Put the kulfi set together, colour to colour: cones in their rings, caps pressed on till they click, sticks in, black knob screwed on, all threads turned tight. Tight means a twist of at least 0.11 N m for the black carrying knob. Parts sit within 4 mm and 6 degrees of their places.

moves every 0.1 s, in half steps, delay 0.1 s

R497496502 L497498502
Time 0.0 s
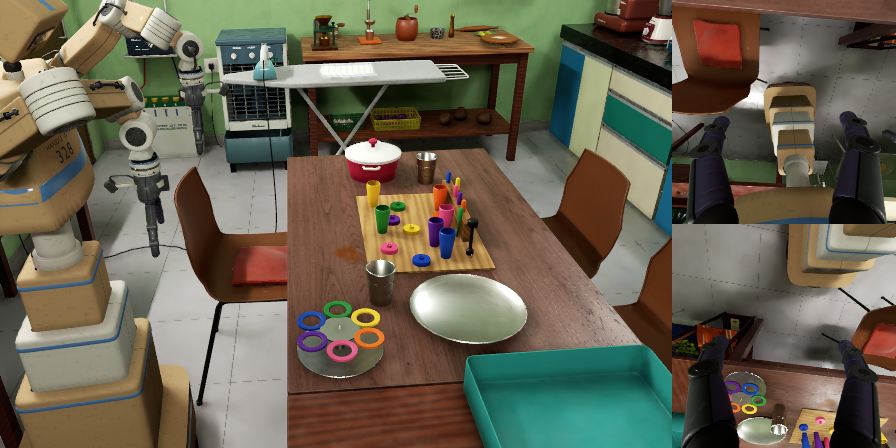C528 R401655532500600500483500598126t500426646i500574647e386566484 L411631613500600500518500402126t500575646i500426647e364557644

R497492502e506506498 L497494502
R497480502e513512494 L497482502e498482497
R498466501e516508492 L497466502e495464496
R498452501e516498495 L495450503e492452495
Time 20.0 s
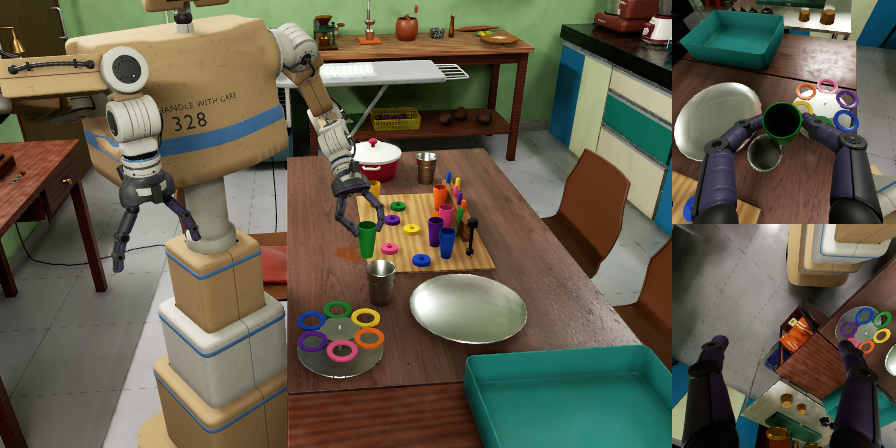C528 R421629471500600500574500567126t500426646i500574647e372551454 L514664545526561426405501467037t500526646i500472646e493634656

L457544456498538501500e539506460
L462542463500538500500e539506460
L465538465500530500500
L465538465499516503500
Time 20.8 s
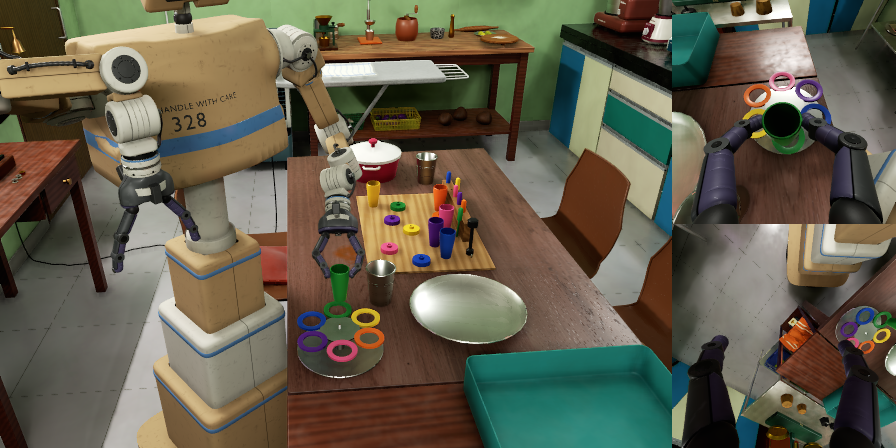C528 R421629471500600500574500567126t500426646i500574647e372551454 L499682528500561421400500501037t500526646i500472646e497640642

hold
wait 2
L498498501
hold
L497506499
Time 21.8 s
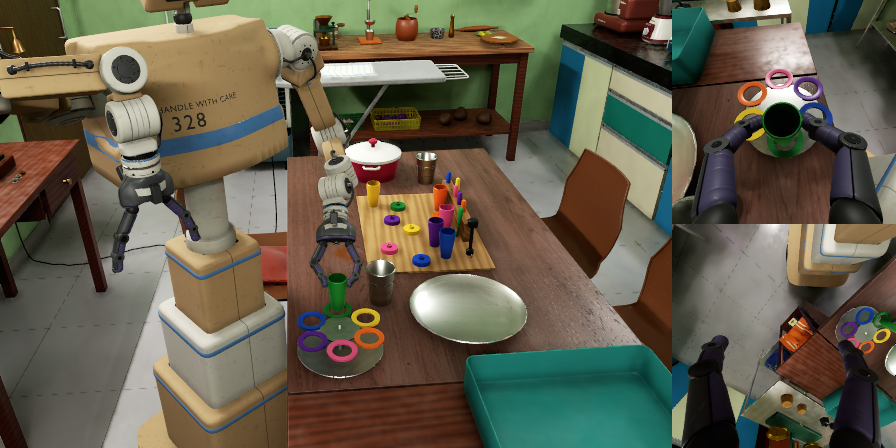C528 R421629471500600500574500567126t500426646i500574647e372551454 L498686527500561421400500501037t500526646i500472646e495641640

L497534502
L497544502
L499550503
L499542503
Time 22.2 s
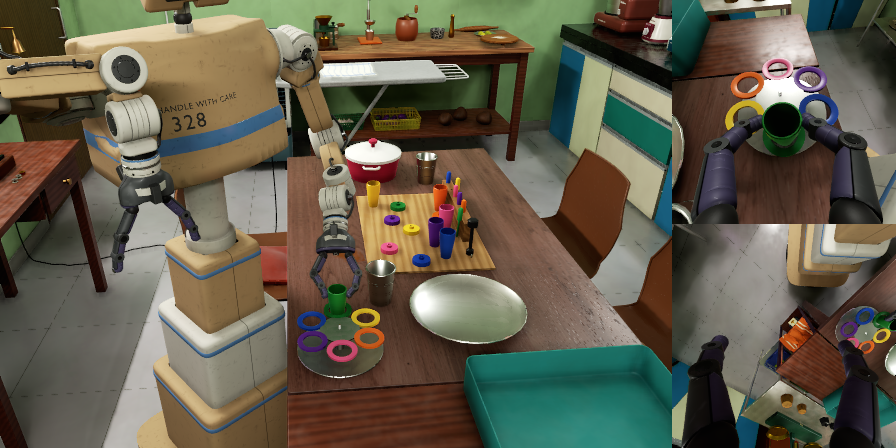C528 R421629471500600500574500567126t500426646i500574647e372551454 L498694527500561421400500501037t500526646i500472646e493642639

L498528501
L498512501
hold
hold
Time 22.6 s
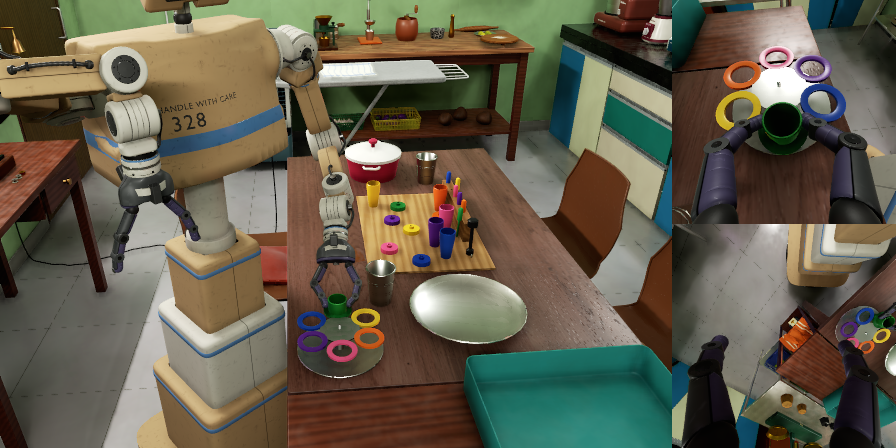C528 R421629471500600500574500567126t500426646i500574647e372551454 L498700527500561421400500501037t500526646i500472646e491643637

Lt500492498i500513497
Lt500499500i500502500
Lt500502500i500498500
Lt500504500i500496500
Lt500504500i500495500
hold
Lt500504500i500499500
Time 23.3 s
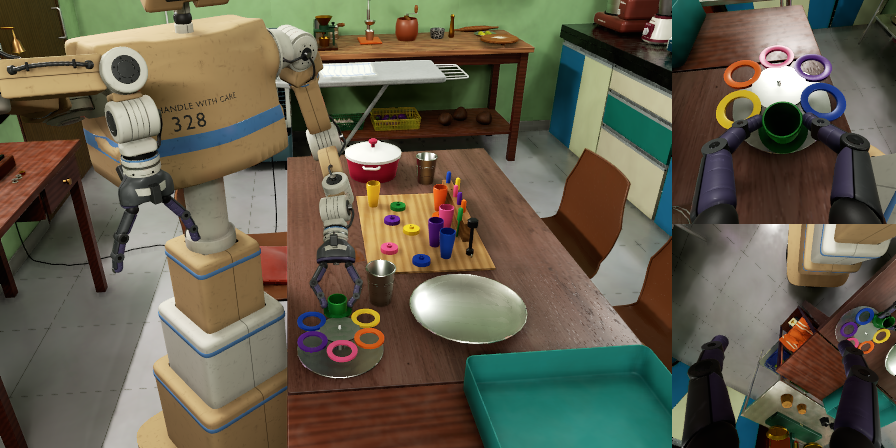C528 R421629471500600500574500567126t500426646i500574647e372551454 L498700527500561421400500501045t500530646i500468647e491643637

hold
hold
hold
hold
hold
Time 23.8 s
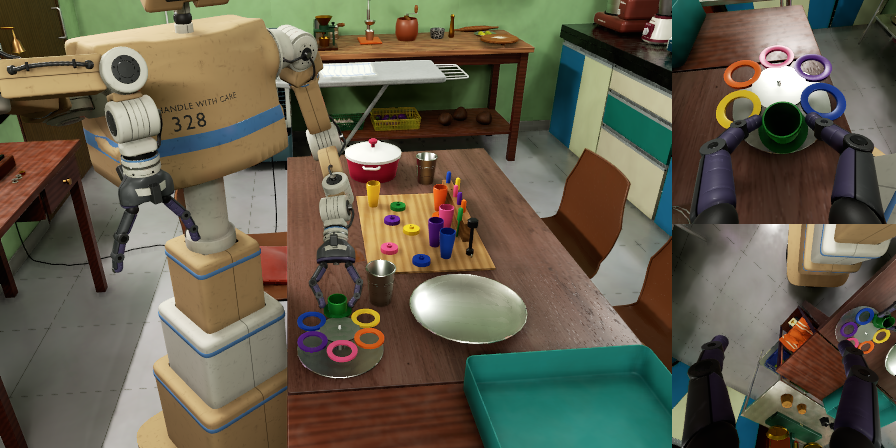C528 R421629471500600500574500567126t500426646i500574647e372551454 L498700527500561421400500501050t500533646i500467647e491643637

L499482503
L503462505
L521442515
L541430526500498500500t500502500i500498500
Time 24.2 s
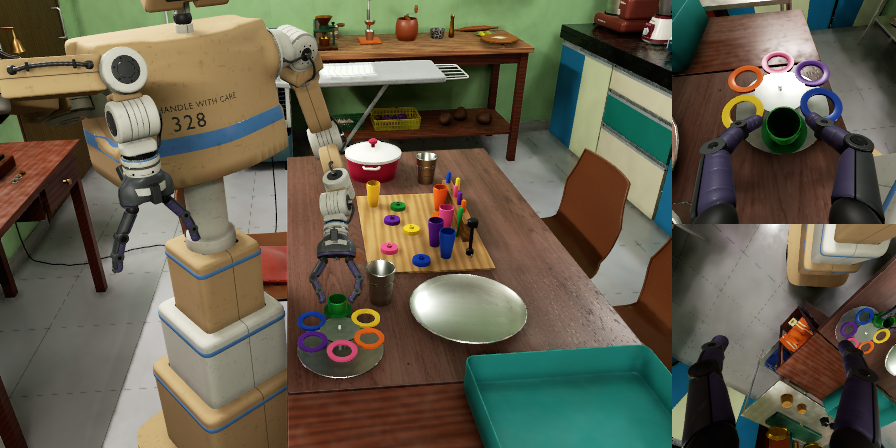C528 R421629471500600500574500567126t500426646i500574647e372551454 L499695527500561421400500501050t500533646i500467647e492643638

L551436534500486500500
L553454534500470500500e503484534
L559460540500462500500e490488535
L568462546500460500500i500499500
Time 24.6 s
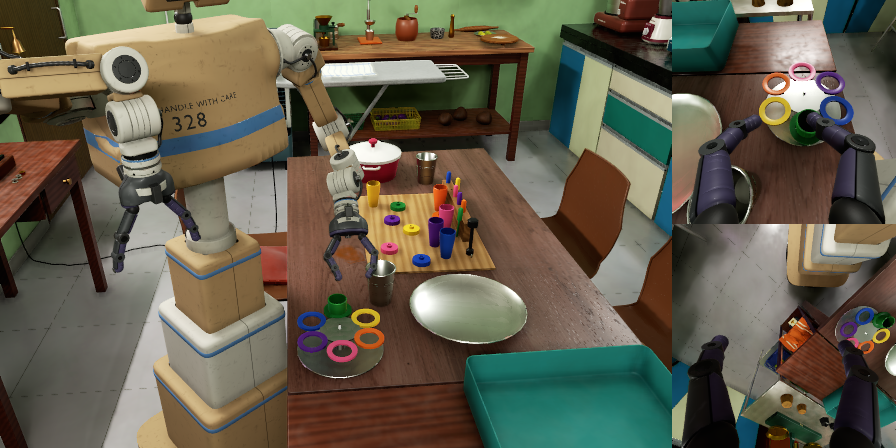C528 R421629471500600500574500567126t500426646i500574647e372551454 L509684534510562422401500487053t500535646i500466647e496638645

L576466555500460500500
L580468560500460500500
L580474567499460498500
L576480572499460498500
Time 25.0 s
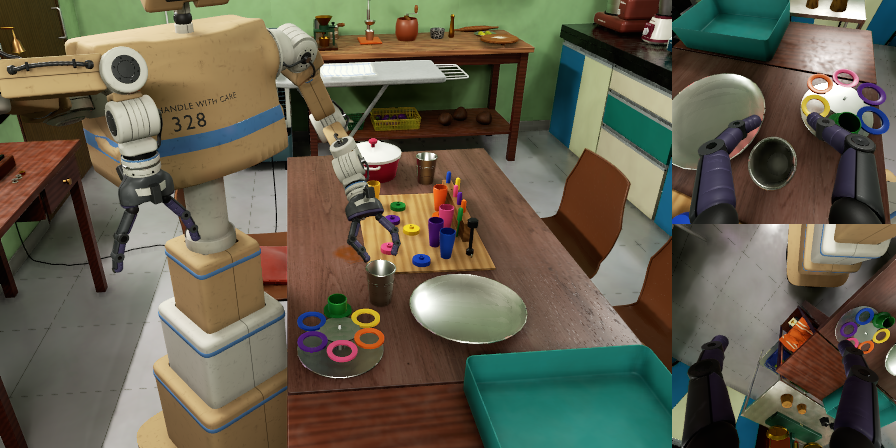C528 R421629471500600500574500567126t500426646i500574647e372551454 L526677545531562428408500460054t500535646i500465647e494635653

L570488578500458500500
L565492582500458500500
L560498585502460499500
L559502591501460497500e466490522
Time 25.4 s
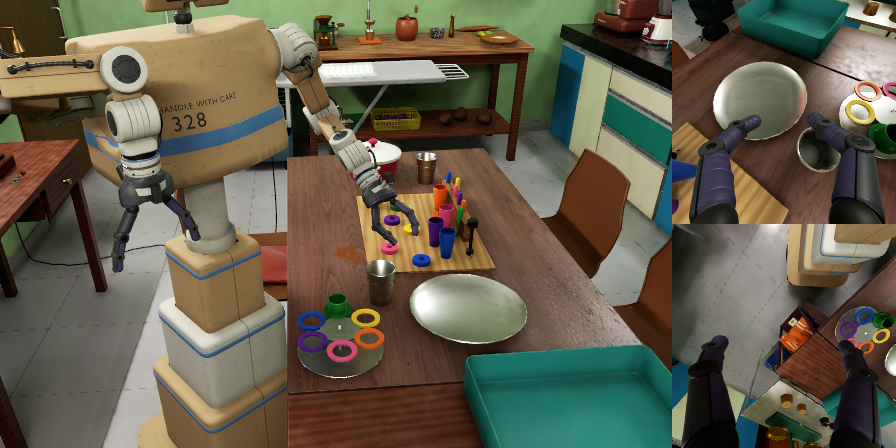C528 R421629471500600500574500567126t500426646i500574647e372551454 L541675562550562439423499436054t500535646i500465647e490632660

L550506592501460497500e463492520
L545506595502458499500
L539506596502458499500
L533506598500458500500
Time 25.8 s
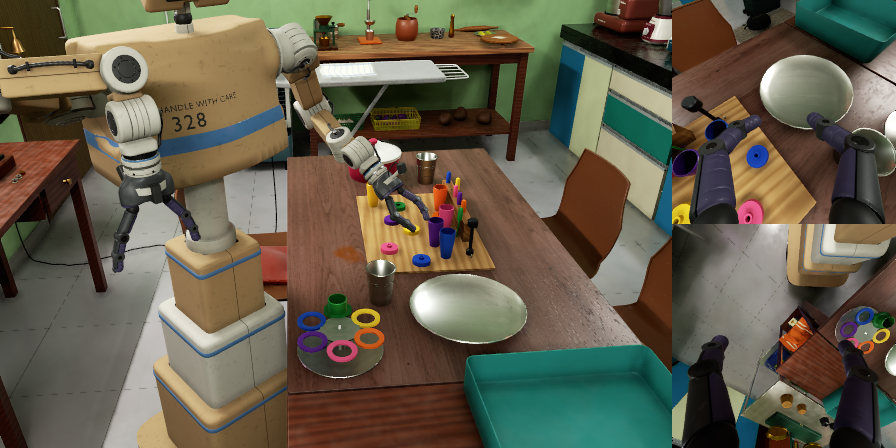C528 R421629471500600500574500567126t500426646i500574647e372551454 L552676581565562456444500417054t500535646i500465647e483629665

L526508602500458500500
L520508604502460499500
L514508606502460499500
L508506604502458499500e458498498
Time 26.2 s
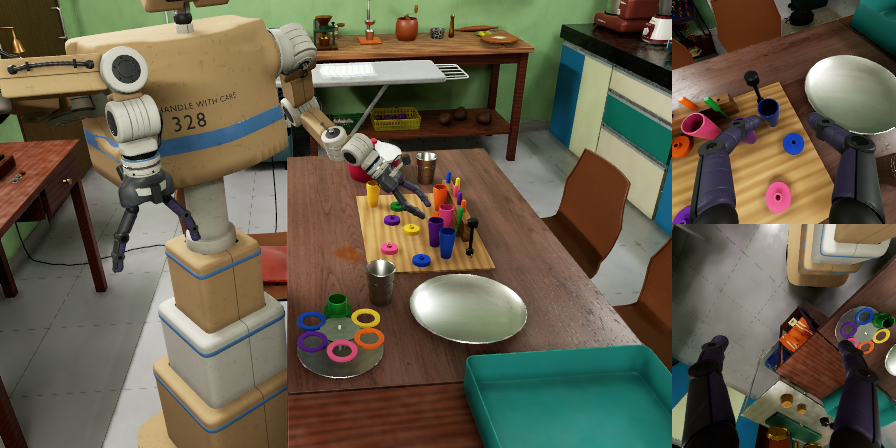C528 R421629471500600500574500567126t500426646i500574647e372551454 L557678602575562475469500405054t500535646i500465647e474628668

L501506604502458499500
L496506600502460499500
L489508600500460500500
L483508602500458500500
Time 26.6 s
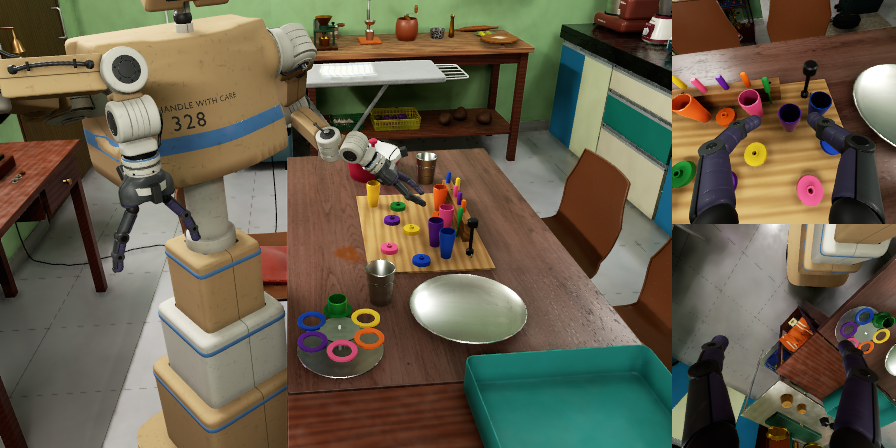C528 R421629471500600500574500567126t500426646i500574647e372551454 L558679623579562498497500400054t500535646i500465647e465626668

L477506601502458499500
L473506598502460499500e462502486
L467506596502460499500e466500489
L462506592500460500500
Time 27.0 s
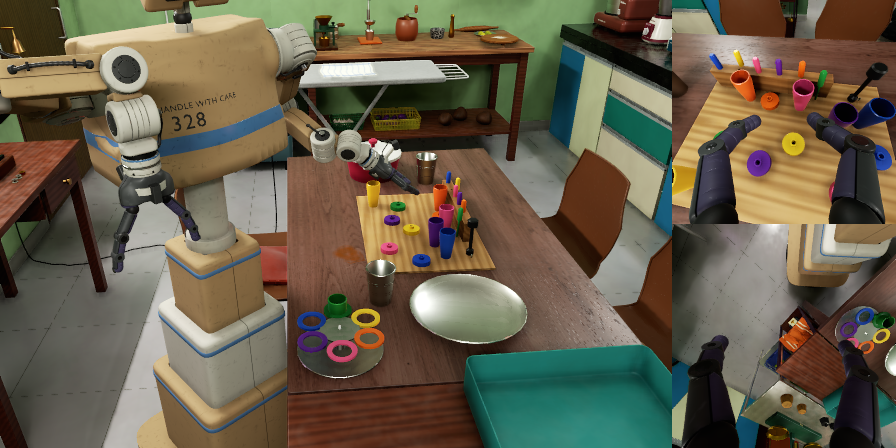C528 R421629471500600500574500567126t500426646i500574647e372551454 L553681644576562520525500403054t500535646i500465647e457626666

L455506589500460500500
L453506585502460499500
L450506578502460499500
L451506568500460500500e481514472
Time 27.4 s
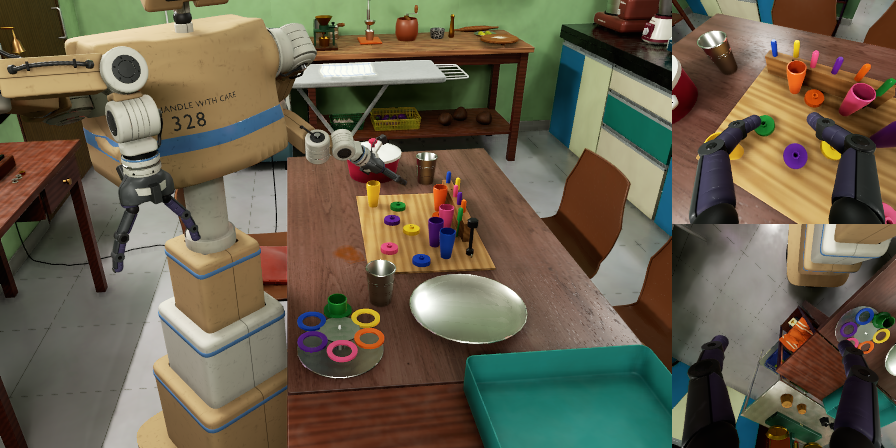C528 R421629471500600500574500567126t500426646i500574647e372551454 L544683663568561541551500414054t500535646i500465647e449626663

L457506559500460500500e494522468
L463506550501462502500
L464510547501470502500
L463512546500480500500
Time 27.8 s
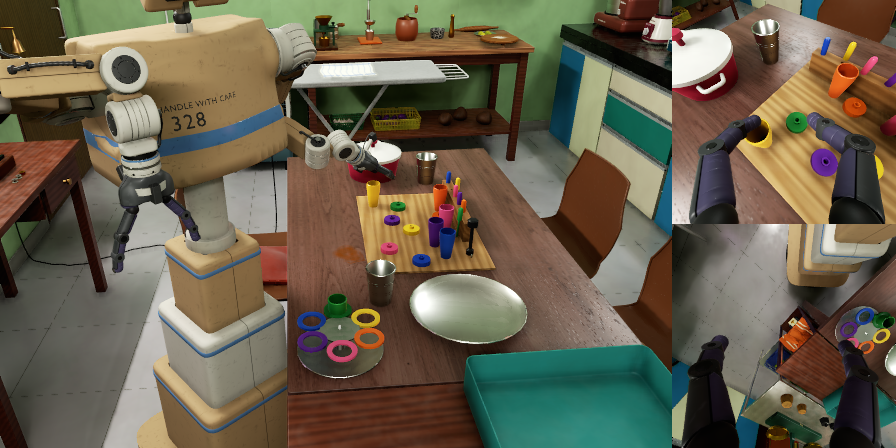C528 R421629471500600500574500567126t500426646i500574647e372551454 L535685675554562557573500431054t500535646i500465647e447629657

L468516540
L477520531
L488514518
hold
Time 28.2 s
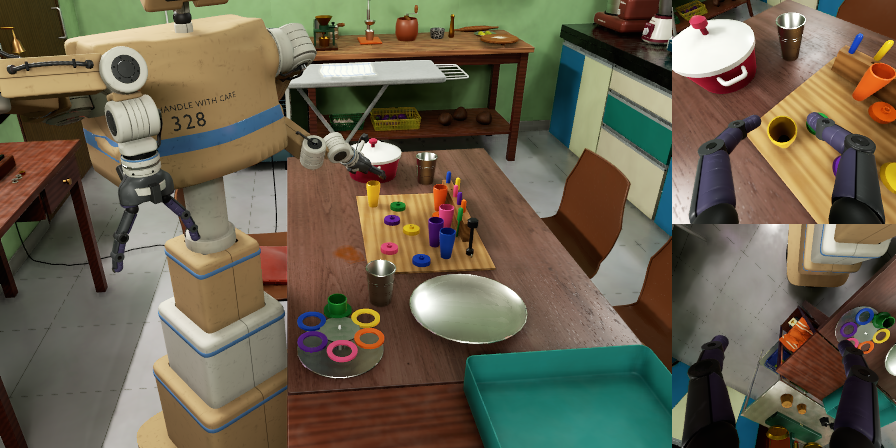C528 R421629471500600500574500567126t500426646i500574647e372551454 L529688682551561560577500436054t500535646i500465647e443627657

hold
hold
hold
L498510501
L499524503
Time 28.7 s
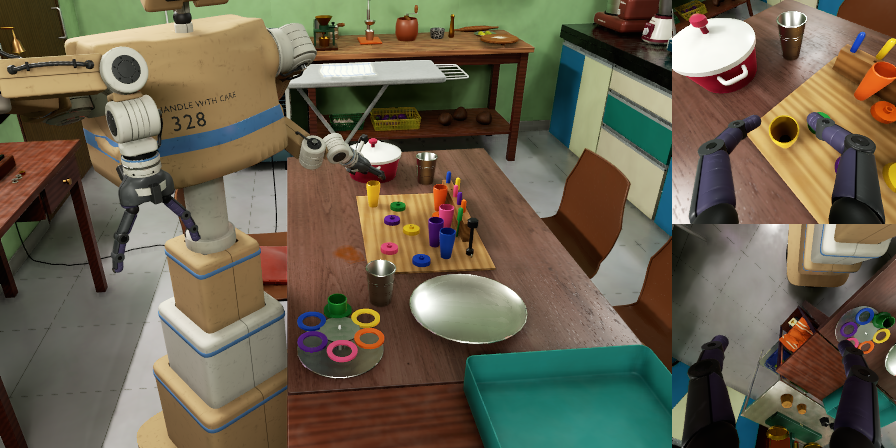C528 R421629471500600500574500567126t500426646i500574647e372551454 L529689682551562560576500436054t500535646i500465646e443627658

L499534503
L498538501e513512494
L498534501e512510497
L498524501500500500500t500495500i500505500
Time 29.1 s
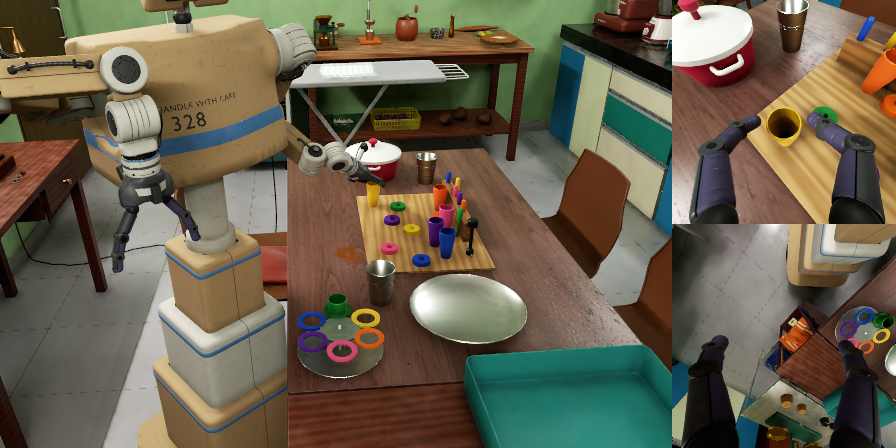C528 R421629471500600500574500567126t500426646i500574647e372551454 L529696682551561560576500436054t500535646i500465647e445629656

L498514501
L498506501t500495500i500505500
Lt500494500i500505500
Lt500494500i500505500
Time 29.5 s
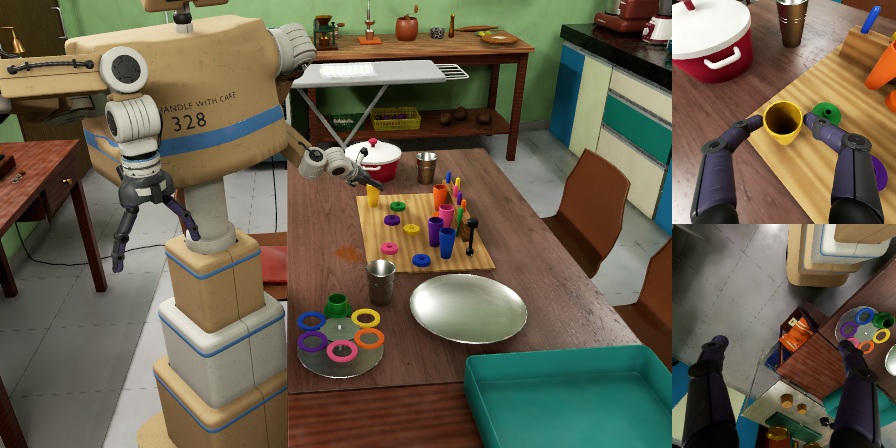C528 R421629471500600500574500567126t500426646i500574647e372551454 L529699682551561560576500436044t500530646i500469647e446630656

Lt500494500i500505500
Lt500497499i500505499
Lt500492497i500513496
Lt500488496i500521494
Lt500487496i500521494
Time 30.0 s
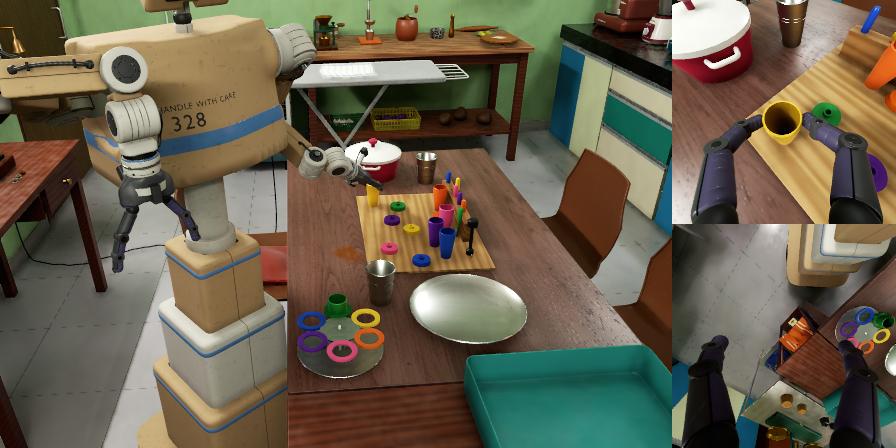C528 R421629471500600500574500567126t500426646i500574647e372551454 L529699682551561560576500436040t500527646i500471647e446630656

Lt500486496
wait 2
L501484497
L506468491
L520452475500502500500
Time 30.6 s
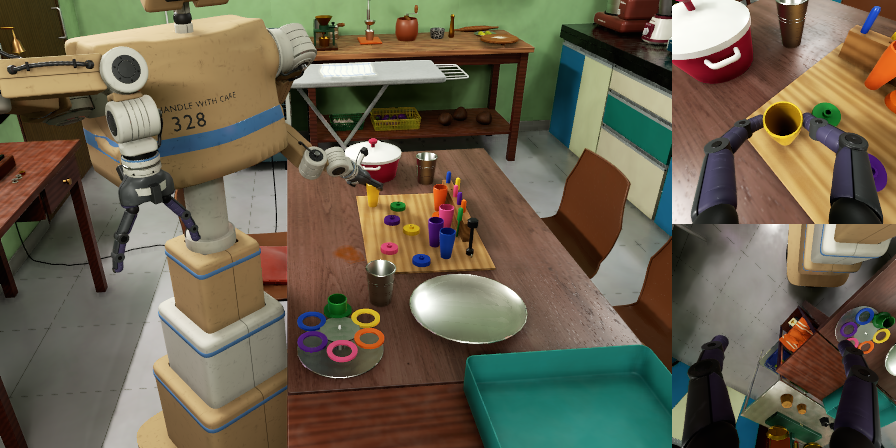C528 R421629471500600500574500567126t500426646i500574647e372551454 L529698682551561560576500436038t500527646i500472646e446630656

L533446459500506500500
L541450449500518500500e516502506
L544458447500530500500
L547460443500536500500
